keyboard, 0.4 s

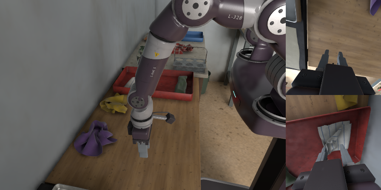R -8 557 1063, -28 95 17, -93 -30 19, 43. L -3 535 475, 5 100 -1, 17 0 99, 31. Base. Camera 1419, -1 55 84, 100 2 0

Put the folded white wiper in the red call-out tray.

R> a6 r17 w23 l1 x35
